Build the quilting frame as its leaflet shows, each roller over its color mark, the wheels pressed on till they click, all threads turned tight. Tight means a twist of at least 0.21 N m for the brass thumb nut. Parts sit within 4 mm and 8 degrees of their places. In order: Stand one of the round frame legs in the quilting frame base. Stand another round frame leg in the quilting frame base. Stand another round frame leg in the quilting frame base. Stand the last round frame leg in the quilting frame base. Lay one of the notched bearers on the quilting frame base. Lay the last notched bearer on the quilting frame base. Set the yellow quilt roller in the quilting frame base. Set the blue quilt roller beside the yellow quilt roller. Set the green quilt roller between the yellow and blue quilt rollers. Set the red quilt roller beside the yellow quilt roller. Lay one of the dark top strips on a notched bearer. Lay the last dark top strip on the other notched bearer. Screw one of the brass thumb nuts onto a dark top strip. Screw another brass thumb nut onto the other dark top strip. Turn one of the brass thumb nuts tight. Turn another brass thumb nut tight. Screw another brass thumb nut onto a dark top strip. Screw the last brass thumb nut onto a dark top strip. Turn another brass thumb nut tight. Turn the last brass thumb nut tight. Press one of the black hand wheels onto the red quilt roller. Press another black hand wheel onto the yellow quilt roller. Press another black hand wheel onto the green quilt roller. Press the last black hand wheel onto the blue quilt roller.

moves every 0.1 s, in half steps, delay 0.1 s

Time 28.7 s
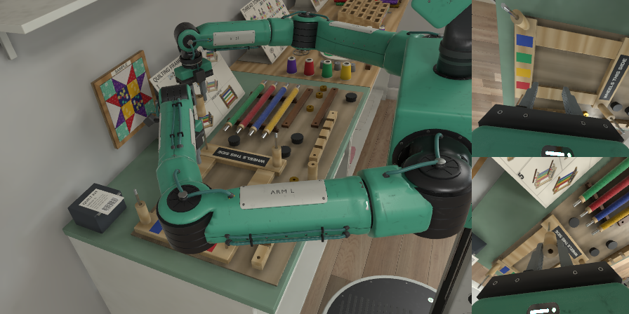C538 R454660534501600501583499556028e544618554 L452671460500600500545500589050e469622369

hold
hold
hold
hold
hold
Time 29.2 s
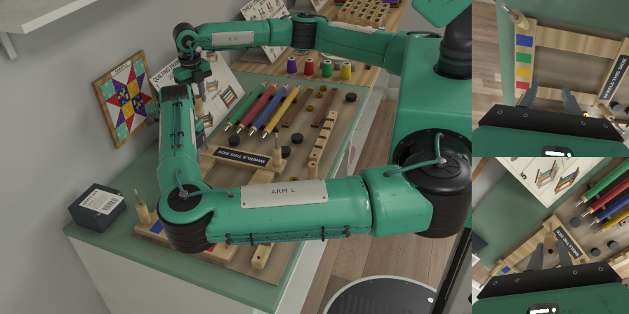C538 R453660534500600501583500556028e544618553 L452671461500600500545500589050e469622369

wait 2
R502510502
R502522506
R504524504
R504522500
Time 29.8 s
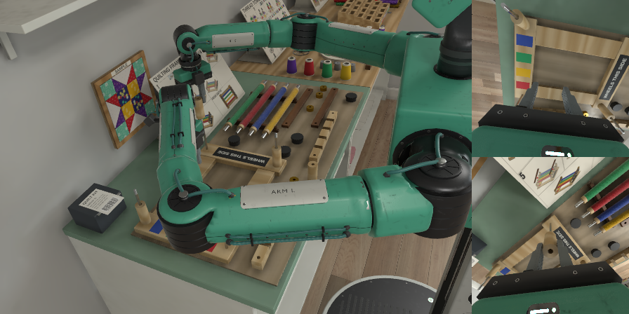C538 R453663535500600501583500556028e544619553 L452671461500600500545500589050e469622369

R502520498
R502520498
R502518498
R502516500
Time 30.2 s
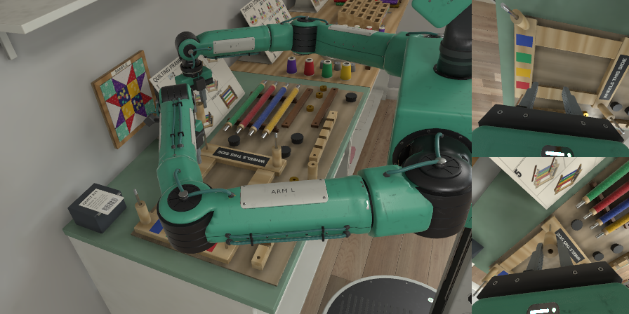C538 R453668535500600501583500556028e544621554 L452671461500600500545500589050e469622369

R502508500
hold
R502498498
hold
R502500498
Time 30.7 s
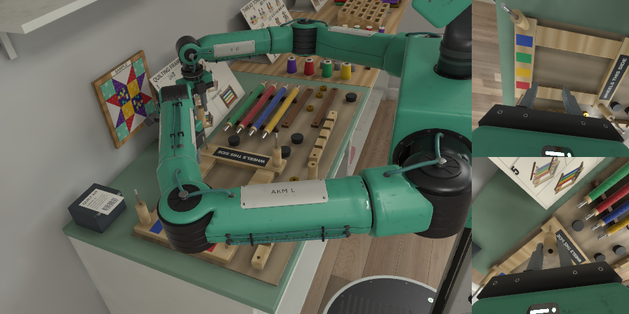C538 R453671535500600500583500556028e545623554 L452671461500600500545500589050e469622369

R504518498
R504540500
R502566500
R502582500
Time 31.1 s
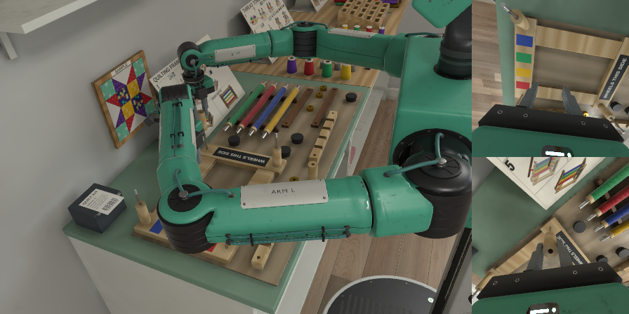C538 R453677535500600500583500556028e545625554 L452671461500600500545500589050e469622369

R502584500
R502574500
R504554500
R504532500
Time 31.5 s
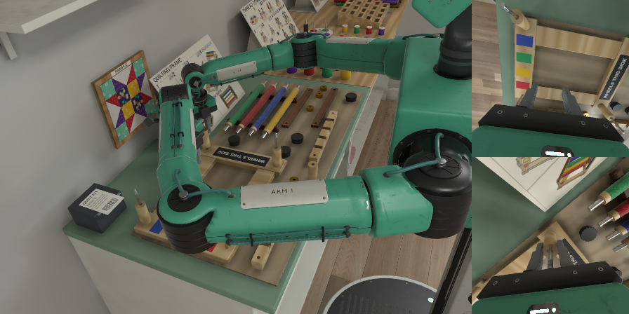C538 R453694535500600500583499556028e545633553 L452671461500600500545500589050e469622369

R502512500
hold
hold
hold
R502504500500500500522 L518500505
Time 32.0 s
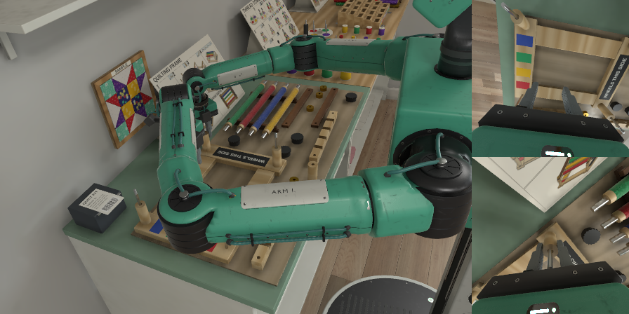C538 R453697535500600500583500556028e545635552 L452671460500600500545500589050e469622369

R504502500 L543504511
R504488500 L576508520e501502514
R502464500 L604510528
R506434500500500500500 L625512533
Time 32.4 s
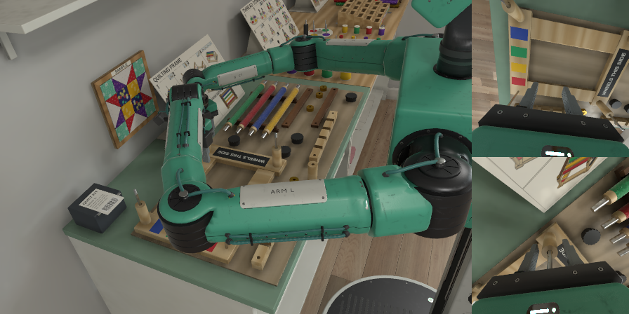C538 R453697535500600500583499556050e545635553 L461673463500600500545500589050e469623371

R512412499 L629516532
R528396498 L631516534
R550396496 L631516536e511514565
R578418498 L629516536500498500500e513510569
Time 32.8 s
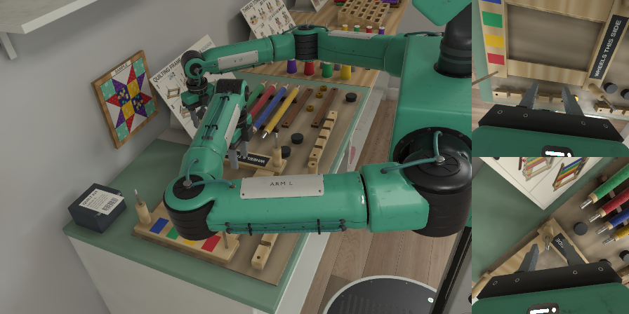C538 R456679535500600501583500556050e547627556 L488676471500600500545500589050e470626381

R598442499 L631516534
R602472500 L631518534
R590496499 L625520535
R560518495 L619530531
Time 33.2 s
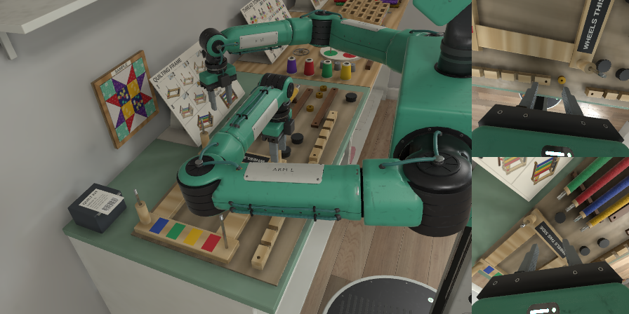C538 R475666536500600501583500556050e562622568 L516680480499600500544501590050e474629398

R526526496 L604536526
R508518495 L569538517
L533534506
L510520499
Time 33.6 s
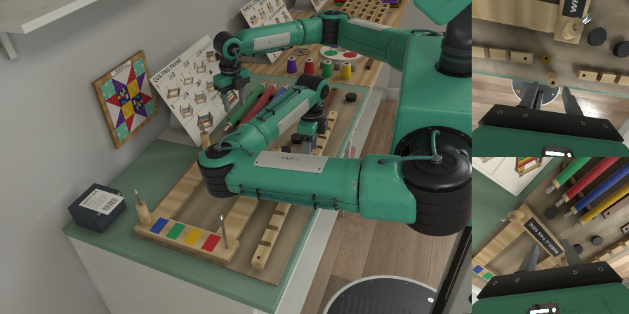C538 R483670536500600500583500556050e568624572 L538688487499600499544501590050e482635413

hold
hold
hold
L502512498e500500500
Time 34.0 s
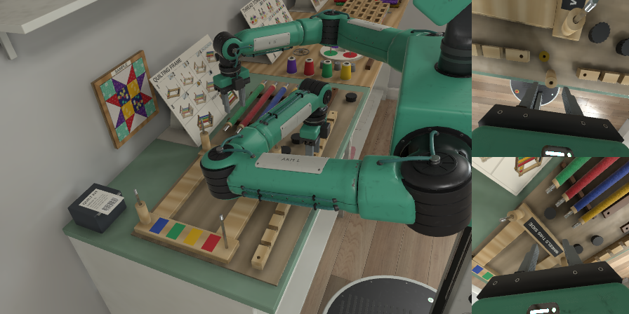C538 R483671535500600500583499556050e568624572 L539690487500600500544500590050e482636414

L502526500
L502538500502500500500
L502544498
L500540498
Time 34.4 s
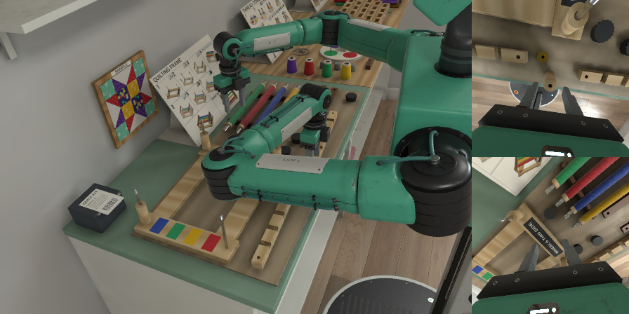C538 R483671536500600500583499556050e568624572 L539696487500600500544500590050e483638414

L500528498500500500460
L502514498500498500460
L502502498500498500460
hold
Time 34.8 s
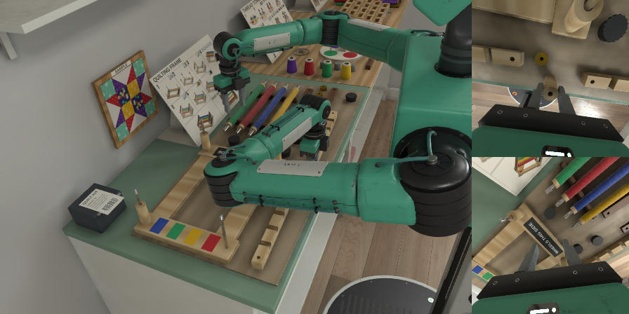C538 R483671536500600500583499556050e568624572 L539702487500600500544500590029e483642413

L502496498
L502482498
L495462492
L474440474
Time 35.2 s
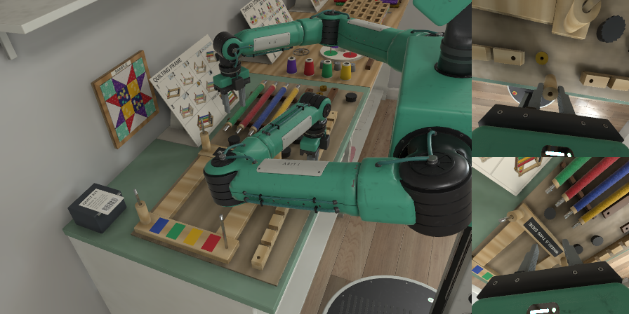C538 R483671536500600500583499556050e568624572 L539700487500600500544500590029e483642414

L452426452
R500498496 L433428431e456454417
L418438418e456454399
L411448415
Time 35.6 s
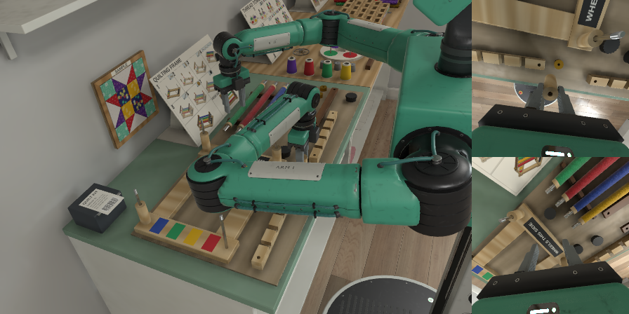C538 R483671536500600500583499556050e568624572 L527685476500600500544500590029e476633402

L413454414
L411456413
L409458411
L409458411
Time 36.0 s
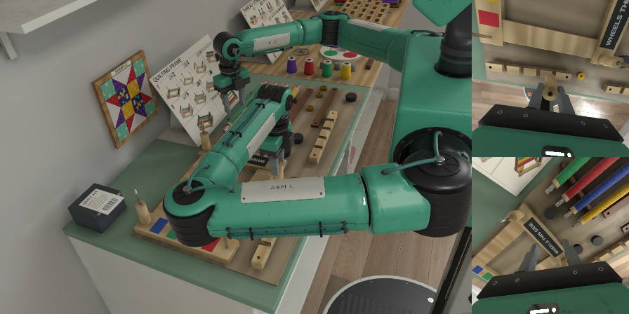C538 R483671536500600500583499556050e568624572 L508675457500600500544499590029e470626376

L411458415
L411458413e511474385
L413460414e516472394
L416462418500498502500
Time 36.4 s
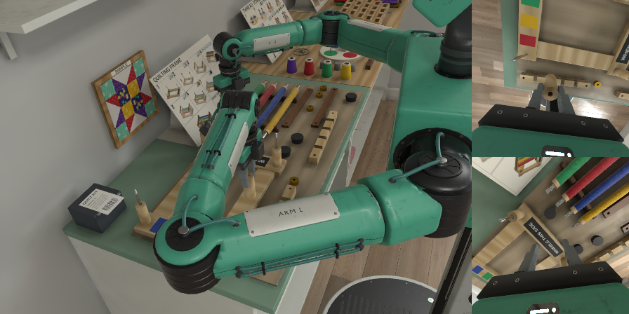C538 R483671535501600500583499556050e568625572 L488667437500600500544499590029e471621349

L422466426
L444478444
L467490466
L485496485
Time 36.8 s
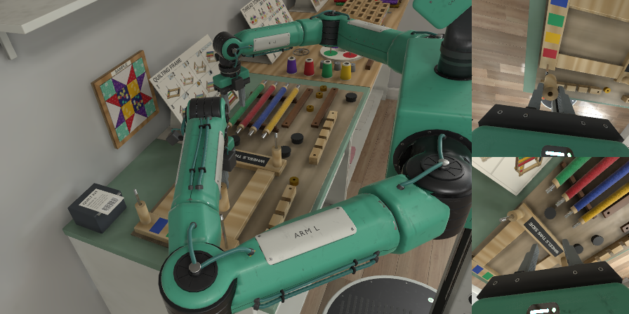C538 R483670535500600501583499556050e568625572 L474661423500600501543499590029e476618331

hold
hold
hold
hold
hold
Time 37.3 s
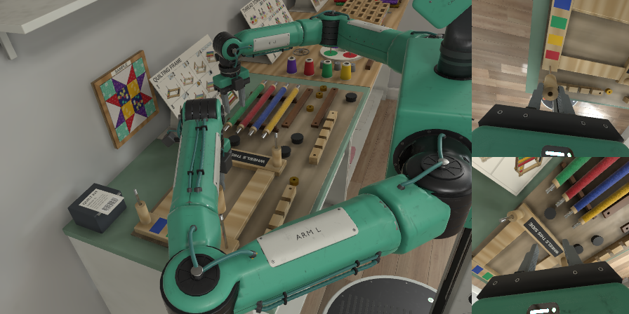C538 R483671535501600500583499556050e568625572 L472661422500600500543500590029e477618330

hold
L502498502
hold
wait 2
L502510498
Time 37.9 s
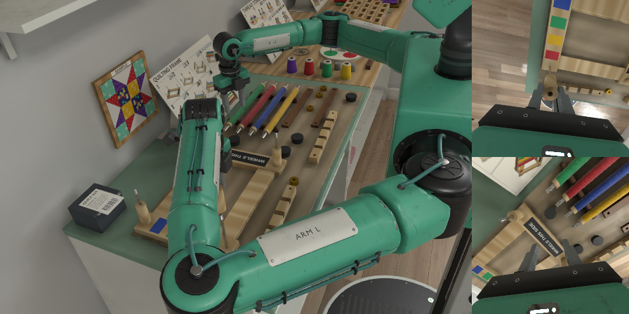C538 R483671535501600500583499556050e568625572 L472661422500600500543500590029e477618330

L502522496
L502524498
L502522500
L502522500
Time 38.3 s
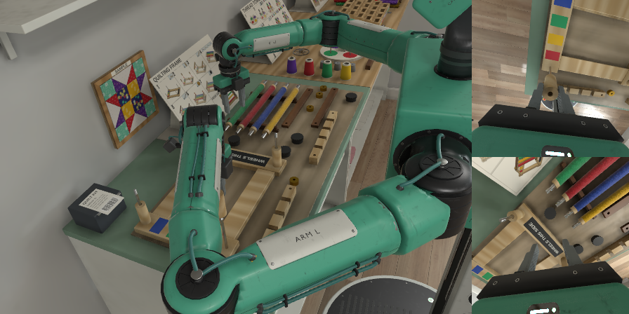C538 R483671535501600500583499556050e568625572 L472665422500600500543500590029e477620330

L502520498
L502518500
L502516500
L502510500
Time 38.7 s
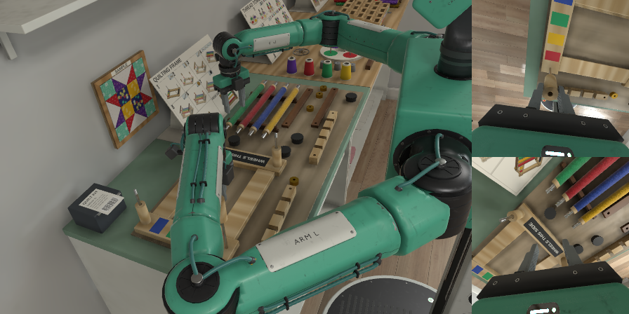C538 R483671535501600500583499556050e568625572 L472670422500600500543500590029e477622329

hold
hold
hold
L504518500
L504542500
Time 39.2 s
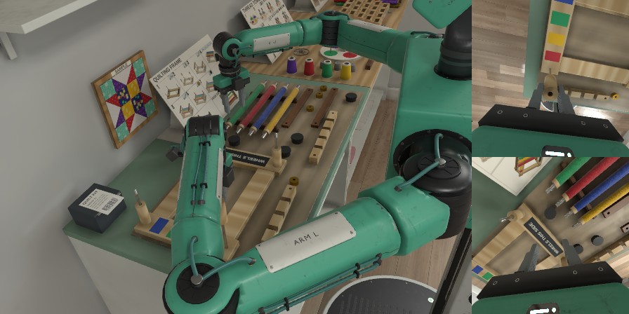C538 R483671535501600500583499556050e568625572 L472671422500600500543500590029e477623329

L502568500e502526502
L502582500e504534498
L504584500e504538500
L504574500e502534506
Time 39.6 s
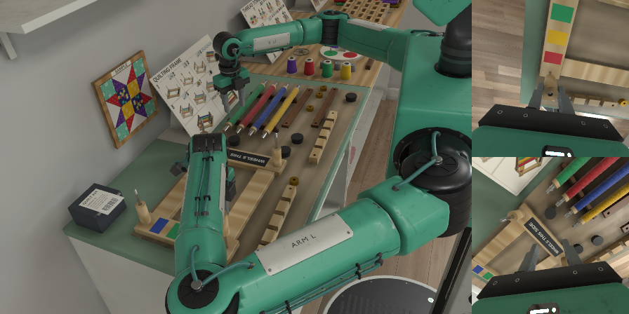C538 R483670535500600500583499556050e568624572 L472685422500600500543500590029e478629329

L504552500
L504532500
L504514500
hold
